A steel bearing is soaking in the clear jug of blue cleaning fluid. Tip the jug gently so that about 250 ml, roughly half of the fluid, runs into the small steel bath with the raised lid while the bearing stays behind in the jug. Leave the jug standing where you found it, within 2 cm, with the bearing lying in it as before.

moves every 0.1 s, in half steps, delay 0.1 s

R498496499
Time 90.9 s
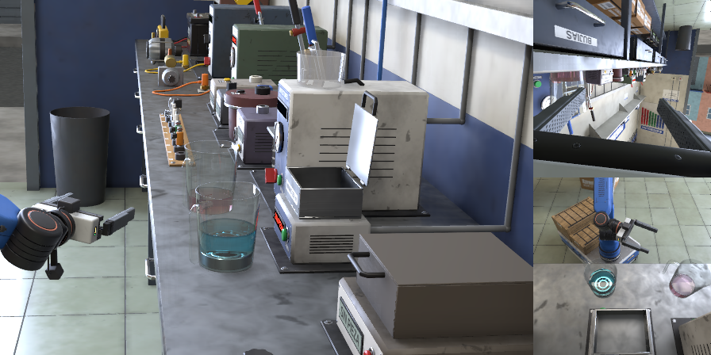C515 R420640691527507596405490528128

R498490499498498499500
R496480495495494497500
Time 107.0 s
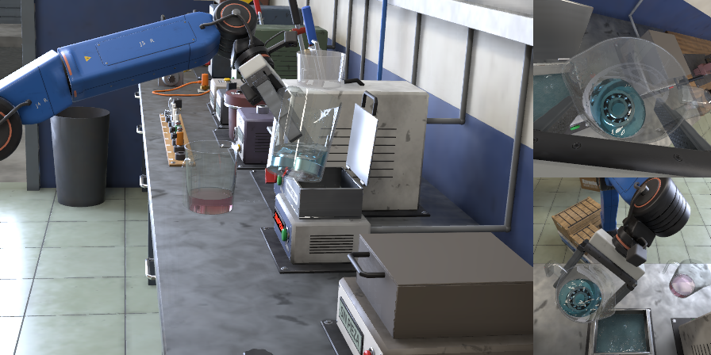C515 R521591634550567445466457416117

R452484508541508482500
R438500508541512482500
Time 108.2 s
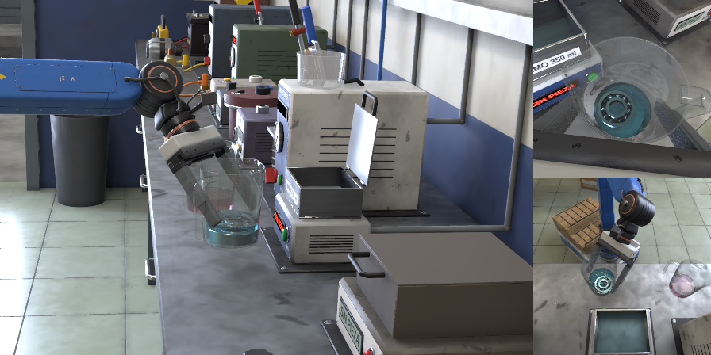C515 R491627638557574464446500416117

R494524502
R496512501
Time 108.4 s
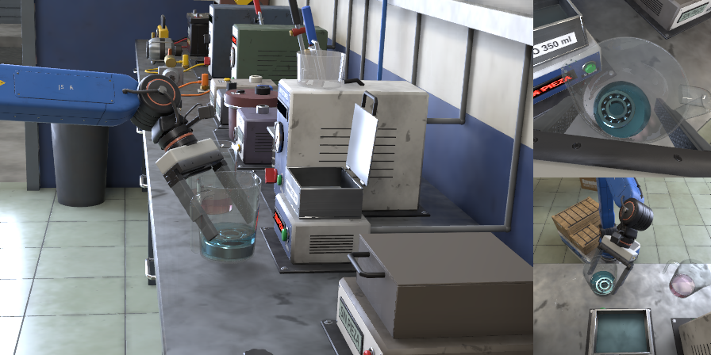C515 R490633638557574464446500416117

R496504499
R496502499
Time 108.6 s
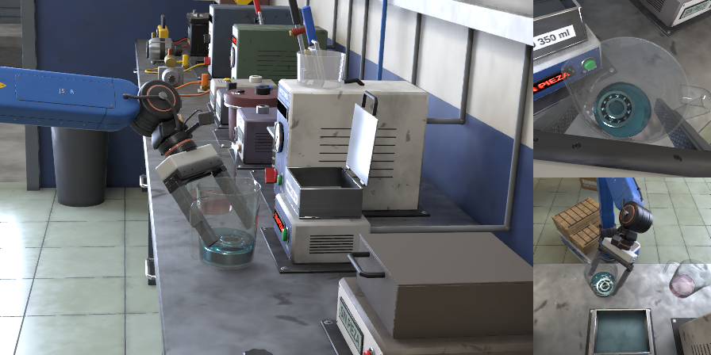C515 R490635639556574464446499416117

hold
hold
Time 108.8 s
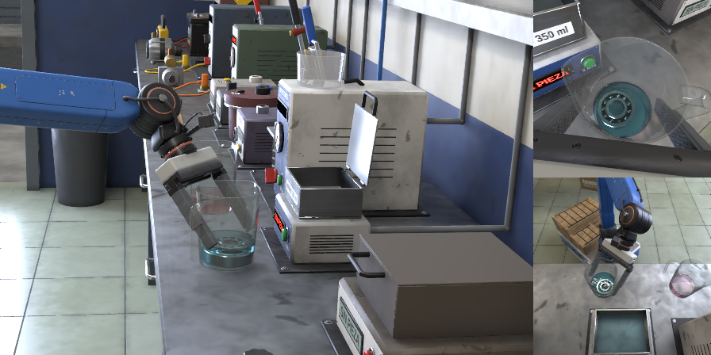C515 R490636638556574464446499416117

hold
R498494501502500499511
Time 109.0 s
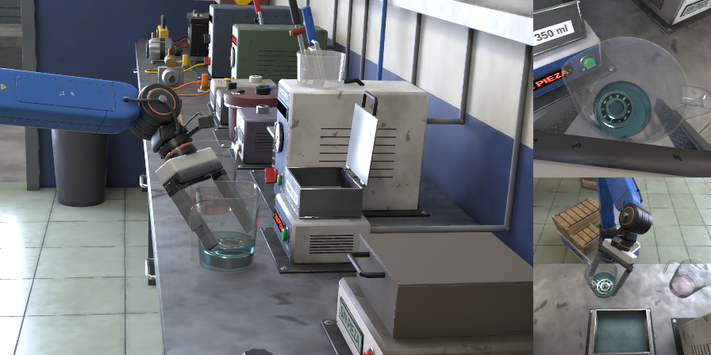C515 R490636638556574464446499416117

hold
R496494499
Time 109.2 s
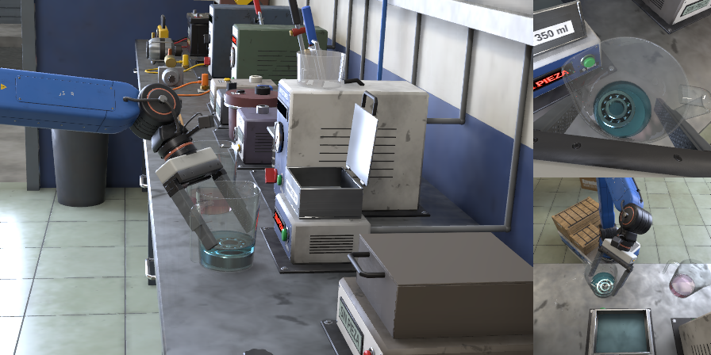C515 R490637638556575464446500416117

R496492499
hold
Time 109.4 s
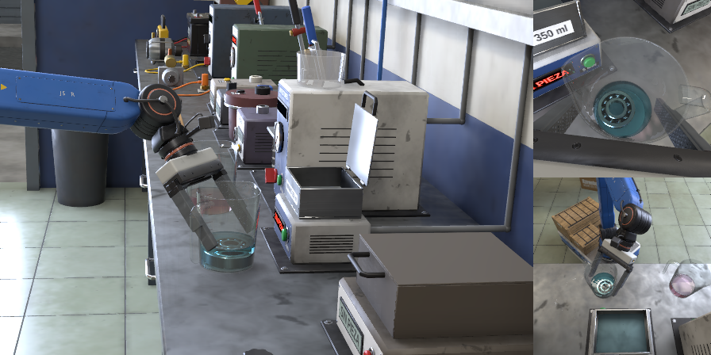C515 R490637638556575464446500416117

hold
R494494502
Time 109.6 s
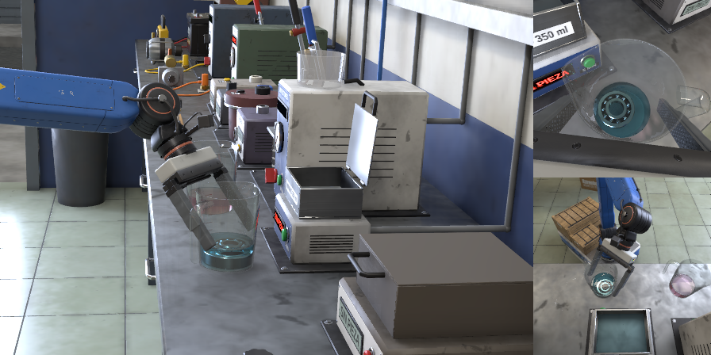C515 R490636638556574464446500416128

R491488505
R482476509
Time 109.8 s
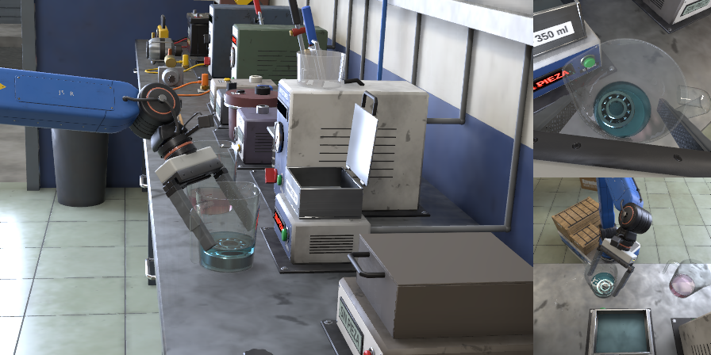C515 R490636639556575464446500416128

R471462515
R459446523
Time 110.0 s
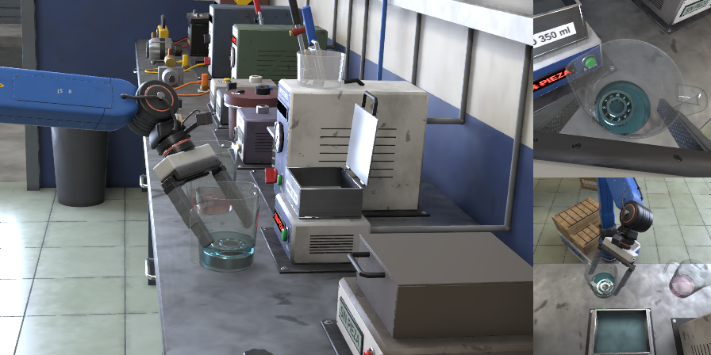C515 R487633640556574464446500416128

R448432530
R442422536
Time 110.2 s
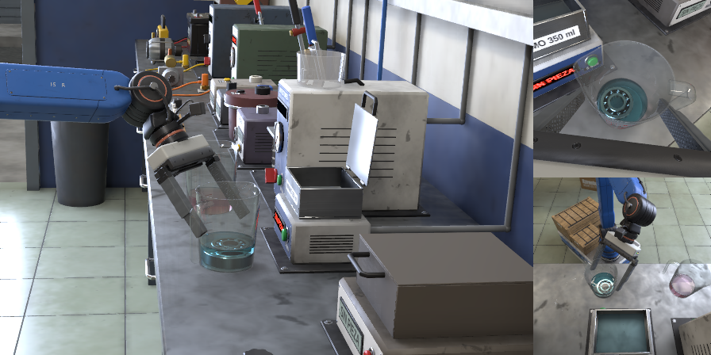C515 R483628643557574464446500416128

R438416537
R438418537
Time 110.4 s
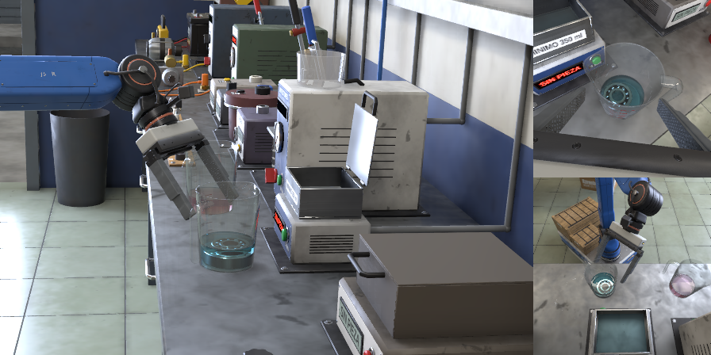C515 R479622646557574464446500416128

R438420537
R447432532
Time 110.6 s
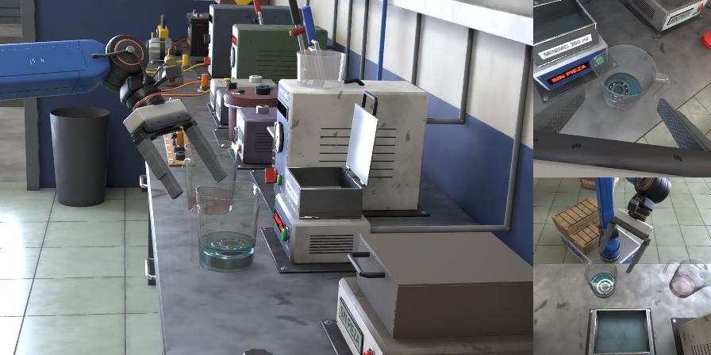C515 R472613650557574464446500416128

R463450521
R479470513
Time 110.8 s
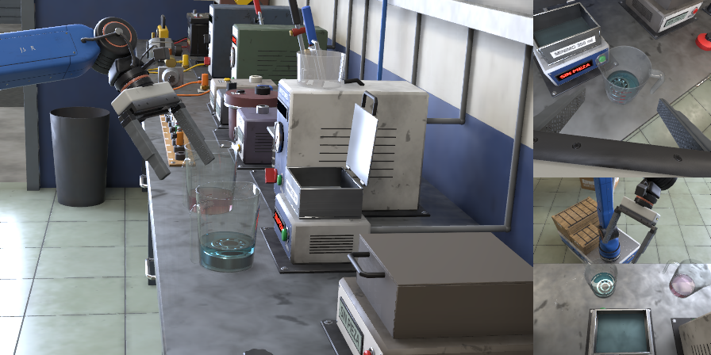C515 R467606653557574464446500416128

hold
hold
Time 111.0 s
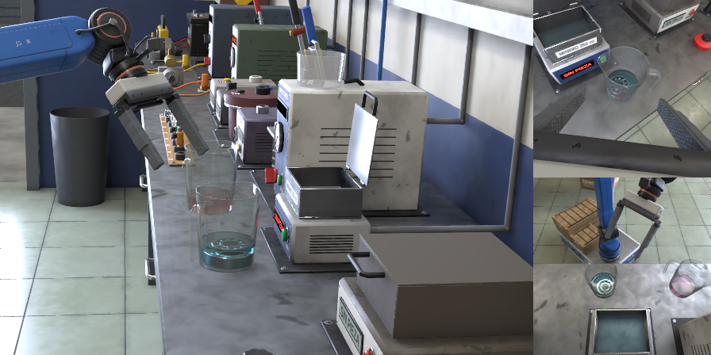C515 R464603654557574464446500416128

hold
hold
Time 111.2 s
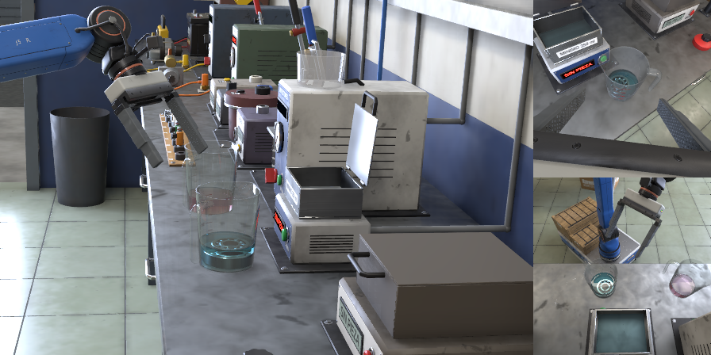C515 R464603655556574464446500416128

hold
R496498499
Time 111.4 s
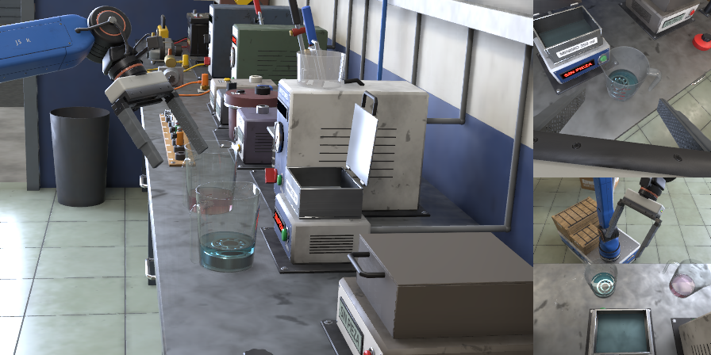C515 R464603655556574464446500416128

hold
hold
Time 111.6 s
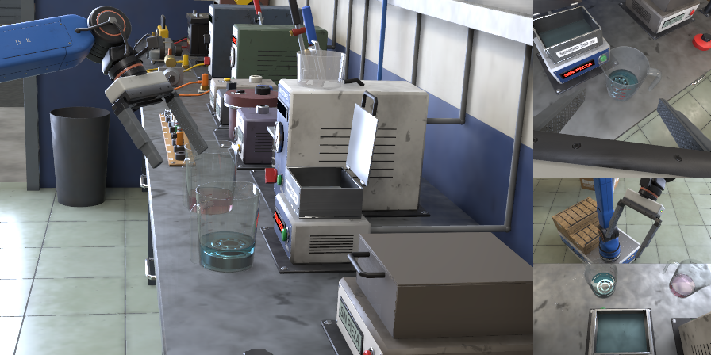C515 R464603655556574464446500416128

hold
hold
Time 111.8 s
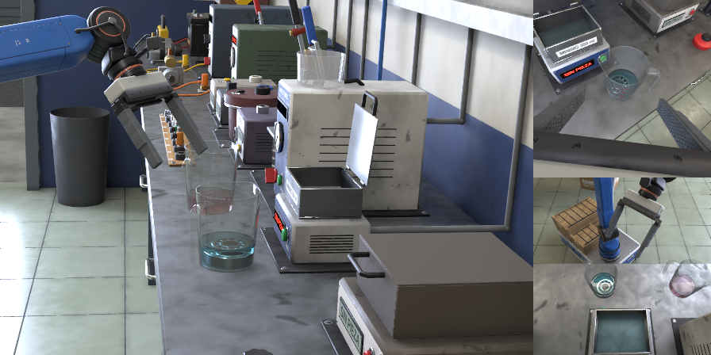C515 R464603655556574464446500416128

hold
hold
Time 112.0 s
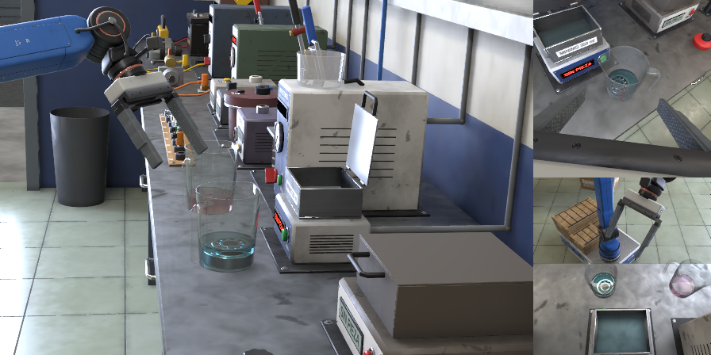C515 R464603655556574464446500416128

hold
hold
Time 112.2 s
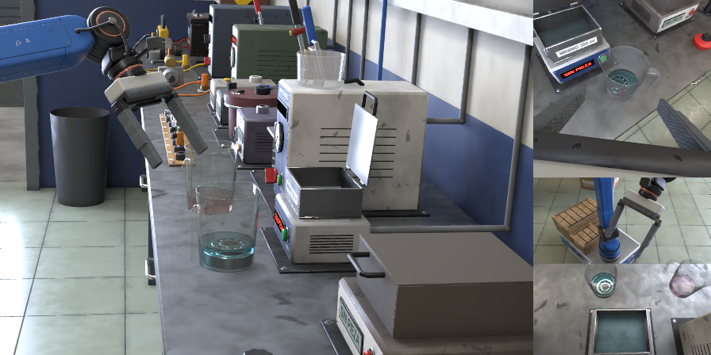C515 R464603655556574464446500416128

hold
hold
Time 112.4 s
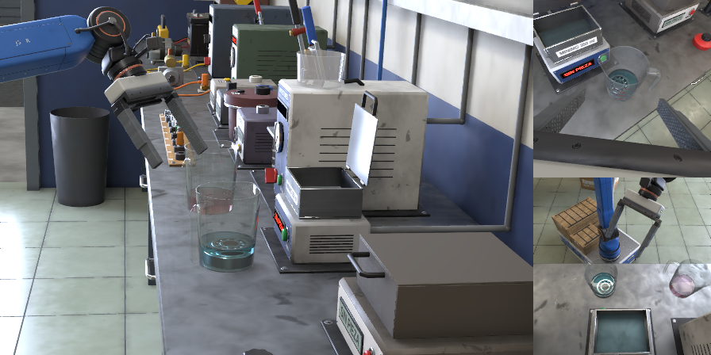C515 R464603655556574464446500416128

hold
hold
